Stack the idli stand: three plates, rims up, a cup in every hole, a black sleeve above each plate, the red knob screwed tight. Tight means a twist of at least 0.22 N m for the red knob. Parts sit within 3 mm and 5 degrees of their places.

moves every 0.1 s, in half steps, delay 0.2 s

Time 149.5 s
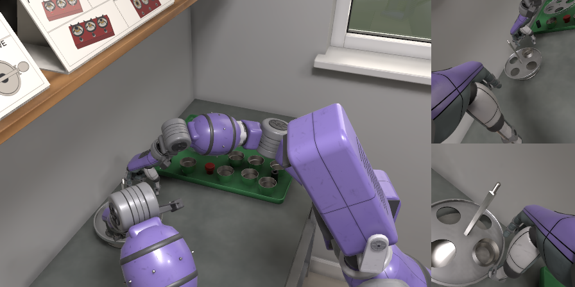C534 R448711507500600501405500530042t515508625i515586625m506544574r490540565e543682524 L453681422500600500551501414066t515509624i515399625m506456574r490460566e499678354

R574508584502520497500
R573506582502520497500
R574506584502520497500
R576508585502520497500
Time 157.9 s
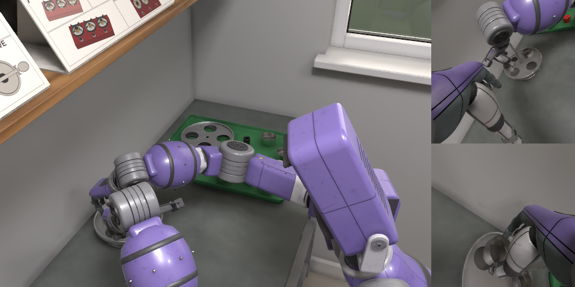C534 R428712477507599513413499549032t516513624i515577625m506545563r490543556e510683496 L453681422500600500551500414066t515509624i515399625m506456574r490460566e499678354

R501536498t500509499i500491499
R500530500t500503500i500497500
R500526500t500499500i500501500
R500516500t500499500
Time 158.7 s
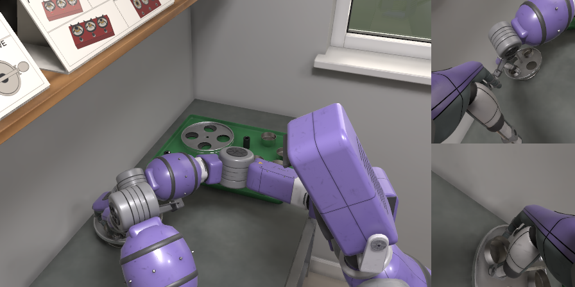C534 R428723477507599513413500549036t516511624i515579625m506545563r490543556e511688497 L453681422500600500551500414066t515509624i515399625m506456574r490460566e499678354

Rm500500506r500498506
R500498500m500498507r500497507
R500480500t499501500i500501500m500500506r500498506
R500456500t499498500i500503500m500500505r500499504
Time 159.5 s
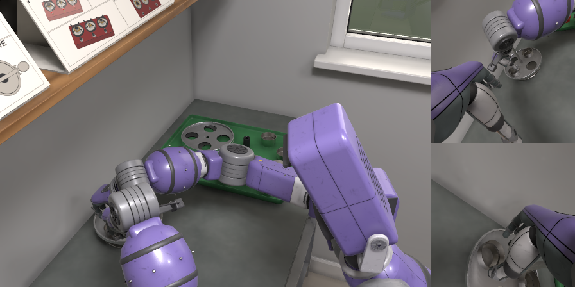C534 R428712477506599513412499548041t515508624i515586625m506544573r490540565e511681496 L453681422500600500551500414066t515509624i515399625m506456574r490460566e499678354

R528404539500484500500
R534412542500482500500
R546430554500482500500
R559452564500480500500
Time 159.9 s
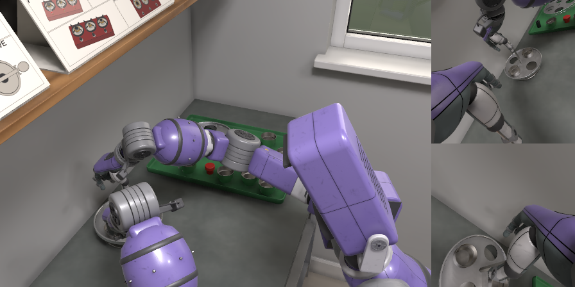C534 R433691485505599513408499539042t515507624i515586625m506544574r490540566e515673501 L453681422500600500551500414066t515509624i515399625m506456574r490460566e499678354

R570486570501480498500
R574510571501482498500e583518570
R573528570498484499500
R572534567498484499500
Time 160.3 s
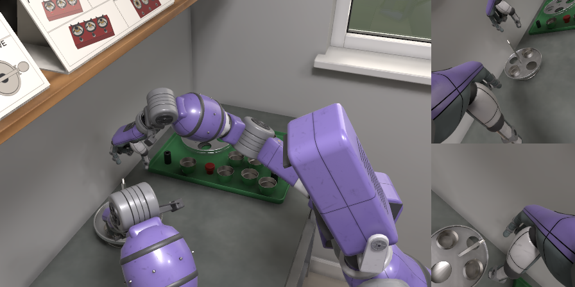C534 R446683499503599515403499525042t515507624i515586625m506544574r490540566e529675515 L453681422500600500551501414066t515509624i515399625m506456574r490460566e499679354

R574536568498484499500
R575538569498484499500
R575538569498484499500
R575538569500484500500
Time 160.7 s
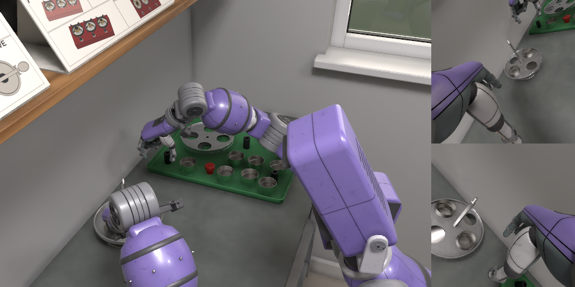C534 R462690514501599514401499513042t515507624i515586625m506544574r490540566e549680526 L453681422500600500551501414066t515509624i515399625m506456574r490460566e499679354

R575538569500484500500
R574536568498484499500
R572536567500484497500
R573536570500484500500
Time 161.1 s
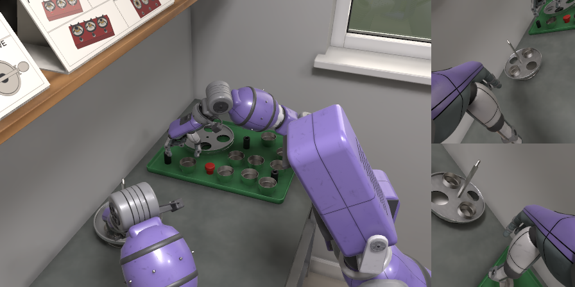C534 R478699528499599514400499501042t515507624i515586625m506544574r490540566e571683531 L453681422500600500551501414066t515509624i515399625m506456574r490460566e499679354

R575538569500484500500
R574536568500484500500
R574538568498484499500e559510490
R574538568498484499500
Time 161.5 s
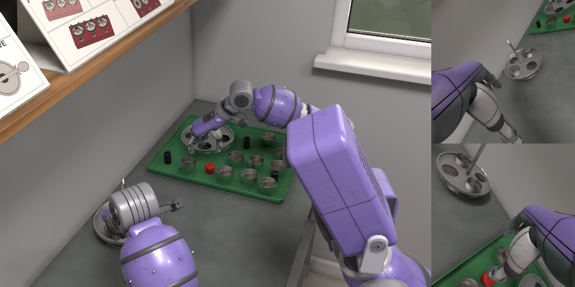C534 R493706543498599514401499489042t515507624i515586625m506544574r490540566e588682530 L453681422500600500551501414066t515509624i515399625m506456574r490460566e499679354

R567534563501486498500
R563532559501486498500
R551526548500488500500
R535518533500492500500
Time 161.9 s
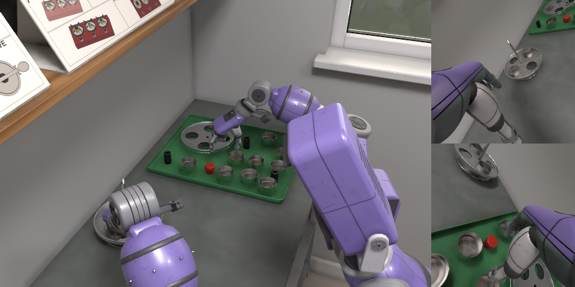C534 R508714558497599514403500478042t515507624i515586625m506544574r490540566e597684528 L453681422500600500551501414066t515509624i515399625m506456574r490460566e499678354

R519510518
hold
hold
hold
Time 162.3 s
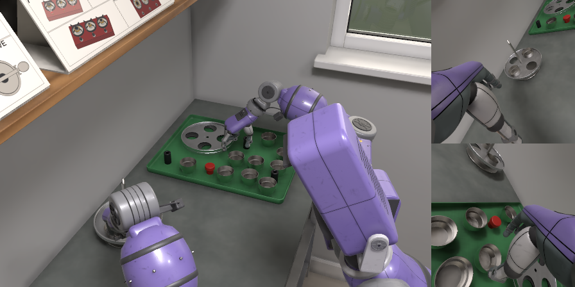C534 R515718564496599513404499473042t515507624i515586625m506544574r490540566e599685527 L453681422500600500551500414066t515509624i515399625m506456574r490460566e499678354

hold
R503514502
R505528507501500498500
R503536505
R500536503t500502500i500497500
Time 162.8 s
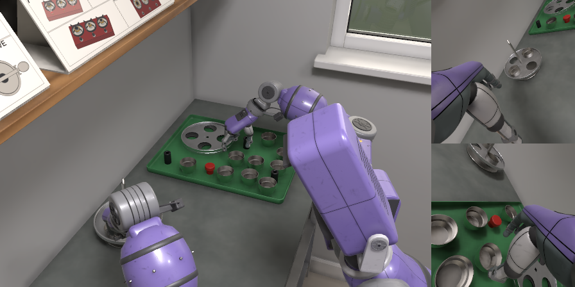C534 R515720564496599513404500473042t515507624i515586625m506544574r490540566e599685527 L453681422500600500551500414066t515509624i515399625m506456574r490460566e499678354

R500532500t500508500i500492500
R500526500t500511500i500488500
R500514500t500511500i500489500
Rt500499500i500499500
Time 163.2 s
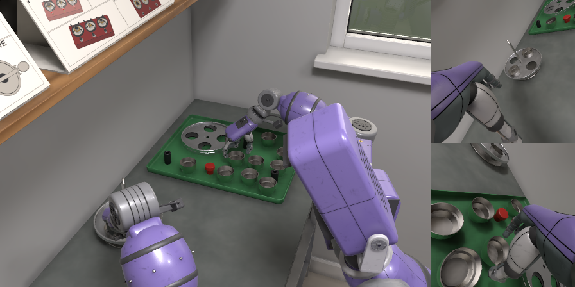C534 R515727565497599514404500473036t515512624i515581625m506544574r490540566e600685527 L453681422500600500551500414066t515509624i515399625m506456574r490460566e499678354

Rt501503499i501495499m500500499r500500499
Rt501508499i501491499m500500497r500500497
Rt501511499i501489499
Rt501513499i501488499m500500497r500500497
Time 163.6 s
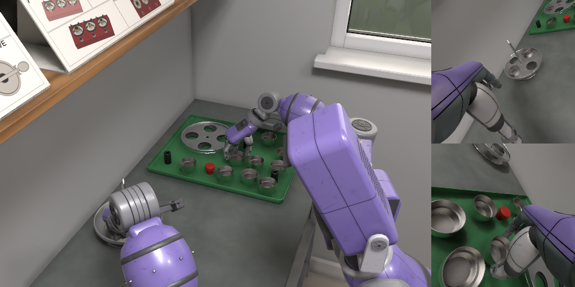C534 R515728565497599514404500473034t515513624i515579625m506544573r490540565e600685527 L453681422500600500551500414066t515509624i515399625m506456574r490460566e499678354

Rm500500497r500500497
Rm500500497
R500498500m500500497r500500497
R500480500
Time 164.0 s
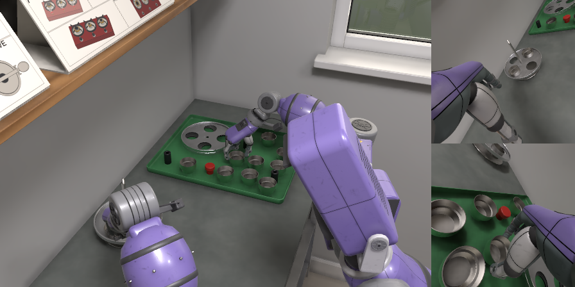C534 R515728565497599514404500473032t515514624i515578625m506544569r490540561e600685527 L453681422500600500551500414066t515509624i515399625m506456574r490460566e499678354

R498458499i501488498m500500497r500501497
R492436491500498500500
R482428478500496500500e479498507
R462448455500494500500t500513499m500501498r500501498
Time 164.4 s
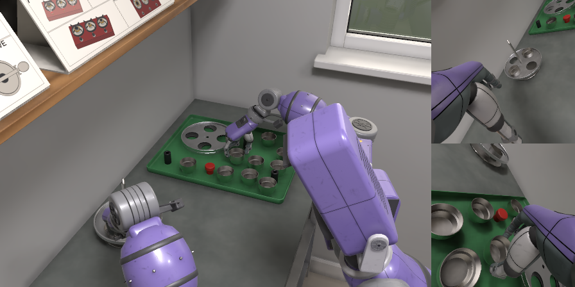C534 R515722564497599514404500473032t515514624i515578625m506544566r490541558e599684527 L453681422500600500551500414066t515509624i515399625m506456574r490460566e499678354

R443474433500490500500
R435492421500488500500
R433498417500486500500m500501499r500501499
R435500418500486500500
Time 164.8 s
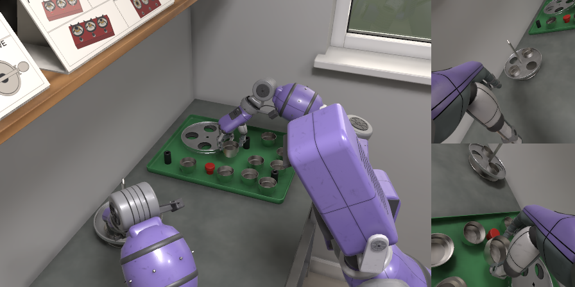C534 R506712553496599514406500467033t515514625i514578625m506545564r490542556e593684529 L453681422500600500551500414066t515509624i515399625m506456574r490460566e499678354

R435500421500488500500
R433500420499488502500
R433498420499488502500
R432500419500488500500
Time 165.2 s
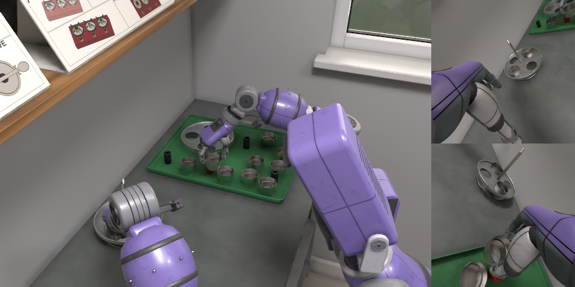C534 R492712536495599514409501458033t515514625i514578625m506546563r490543555e584683531 L453681422500600500551500414066t515509624i515399625m506456574r490460566e499678354

R433500420500488500500
R435498421499488502500
R435498421499488502500
R433500420500488500500
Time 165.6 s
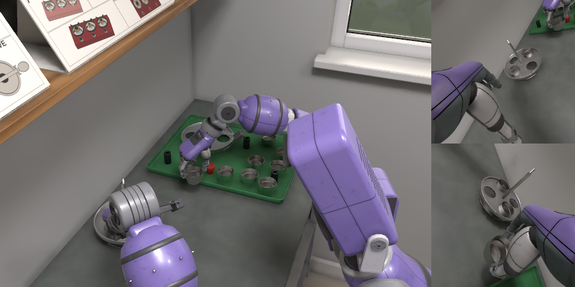C534 R478712518494599513413501450033t515514625i514578625m506546563r490543555e569683531 L453681422500600500551500414066t515509624i515399625m506456574r490460566e499678354

R432500419500488500500e420498486
R433500420500488500500e422496482
R435498421499488502500t499512498e420496476
R440498425500488500500e425500472
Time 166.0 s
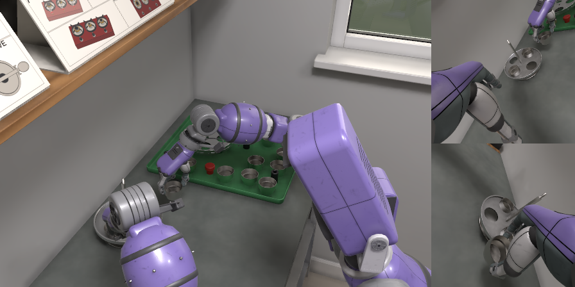C534 R464712501493599512418501443033t515514625i514578625m506546563r490543555e552683527 L453681422499600500551500414066t515509624i515399625m506456574r490460566e499678354

R443498430500488500500e432500470
R455500444500492503500e443498473
R468500463500494503500e468496483
R484500482e480496490
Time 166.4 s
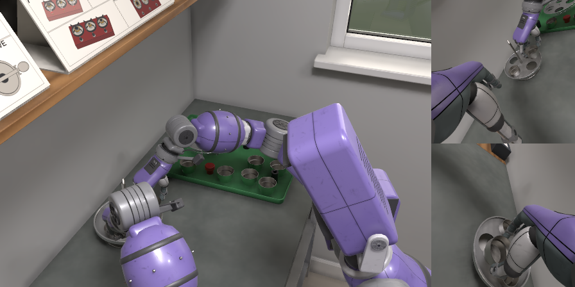C534 R451712485492599511423501436033t514514624i514578625m506546563r490543555e537683521 L453681422499600500551500414066t515509624i515399625m506456574r490460566e499678354

Re497502498
hold
hold
R504520501
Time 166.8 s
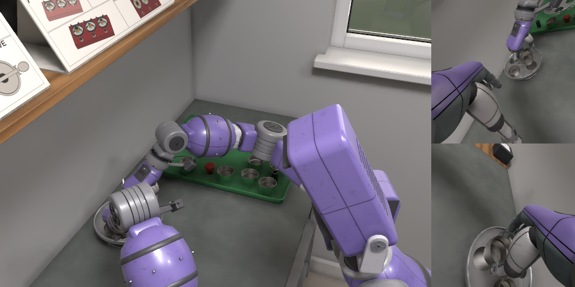C534 R448712481491599511425500434033t514514624i514578625m506546563r490543555e535683520 L453681422499600500551501414066t515509624i515399625m506456574r490460566e499678354

R507538501
R504542501
R502538501t500509499i501491499
R500532500t500503500i500497500
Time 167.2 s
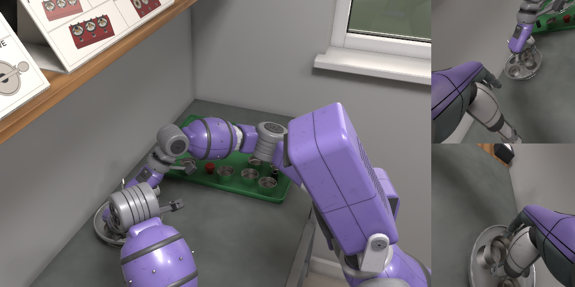C534 R449717481491599511425500434033t514514624i514578625m506546563r490543555e537685521 L453681422500600500551500414066t515509624i515399625m506456574r490460566e499678354

R500528500t500499500i500501500
R500516500t500499500i500501500
Rt500498500i500502500
Rt500498500i500502500
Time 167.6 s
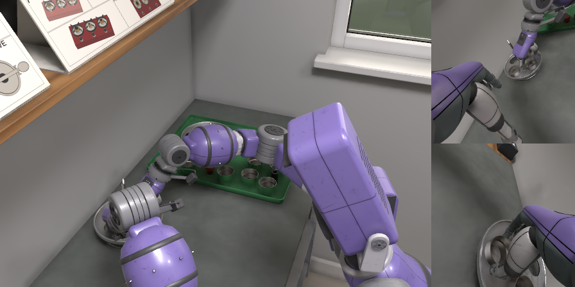C534 R449723481491599511425500434035t514512624i514579625m506546563r490543555e537687521 L453681422500600500551500414066t515509624i515399625m506456574r490460566e499678354

Rt500497500i500503500
Rt500498500m500499502r500499502
Rt501500500m500498506r500499505
R500496500i501501500m500498507r500499506
R500478500m500499507r500499505
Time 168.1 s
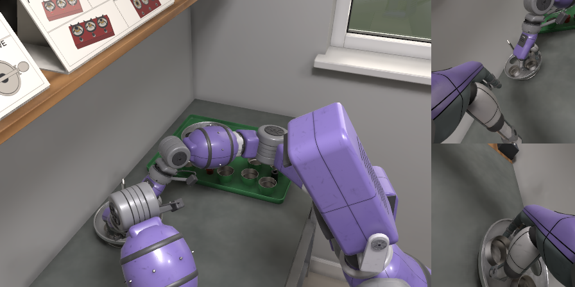C534 R449724481491599511425500434039t514509624i514583625m506545564r490542556e537687521 L453681422500600500551500414066t515509624i515399625m506456574r490460566e499678354

R500458503t500498500i500503500m500500505r500499505
R508442519500502500500t500497500i500503500m500500504r500499504
R516440541498504499500r500499503
R526462571498508499500r500500502
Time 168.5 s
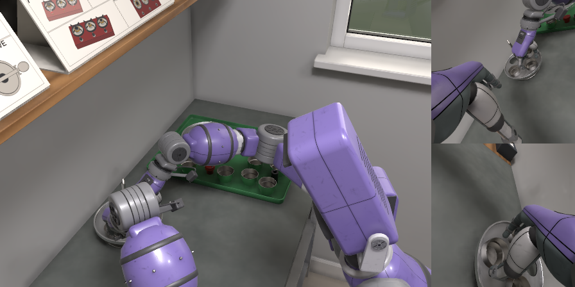C534 R449716483491599511424500435040t515509624i515585625m506543573r490541564e537685521 L453681422500600500551500414066t515509624i515399625m506456574r490460566e499678354

R532492592501510498500r500500501
R537508602501510498500
R536510600500510500500
R536512600500512500500
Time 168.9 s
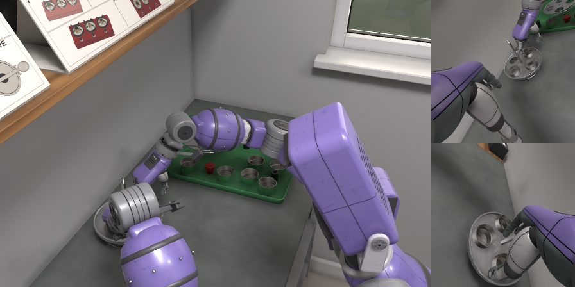C534 R455711498492599511421501439042t515507624i515586625m506543574r490540566e546684525 L453681422500600500551501414066t515509624i515399625m506456574r490460566e499678354

R537512602500512500500
R536510600500510500500
R536510600500510500500
R538512598500510500500
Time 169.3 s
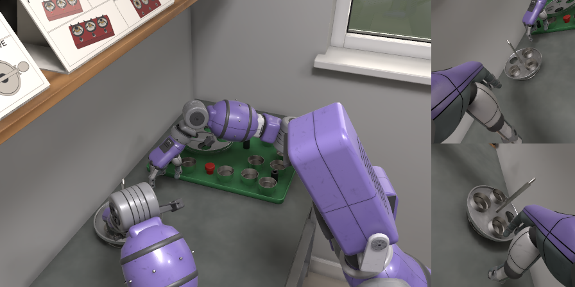C534 R462714520492599512416500446042t515507624i515586625m506543574r490540566e557684529 L453681422500600500551501414066t515509624i515399625m506456574r490460566e499678354

R536510600500510500500
R535510598501510498500
R532510592501510498500
R526508571500508500500
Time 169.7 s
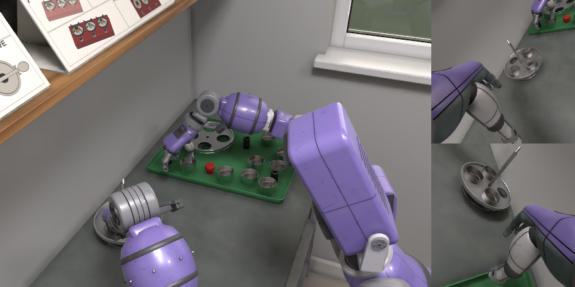C534 R470716541493599512412500452042t515507624i515586625m506543574r490540566e561684530 L453681422500600500551501414066t515509624i515399625m506456574r490460566e499678354

R517504546500506500500
R510502523
hold
hold
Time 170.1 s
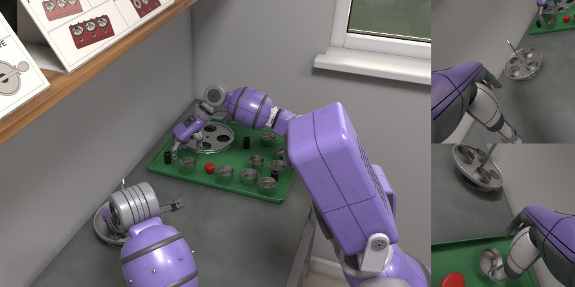C534 R475717555494599512410500457042t515507624i515586625m506543574r490540566e562684530 L453681422500600500551501414066t515509624i515399625m506456574r490460566e499678354

hold
R501516506
R503530510503500500500
R502538507
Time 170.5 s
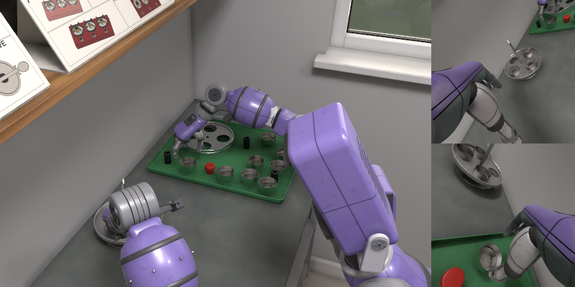C534 R475717555494599512410500457042t515507624i515586625m506543574r490540566e562684530 L453681422500600500551500414066t515509624i515399625m506456574r490460566e499678354

R502536501t500503500i500497500
R500532500t500509500i500491500
R498526499t500512500i500488500
R500516500t500511500i500489500
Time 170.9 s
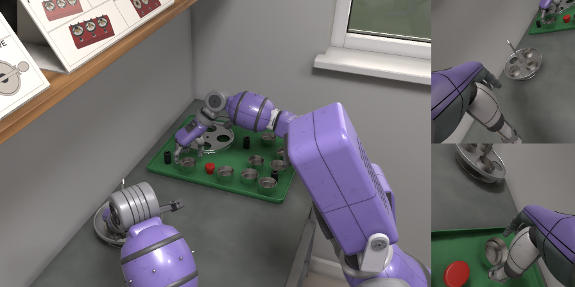C534 R475725556495599513410501457040t515508624i515585625m506543574r490540566e563685530 L453681422500600500551500414066t515509624i515399625m506456574r490460566e499678354

Rt500499500i500499500
Rt501504500i501495500m500500499r500500499
Rt501508499i502490499m500500497r500500497
Rt501510499i502489499
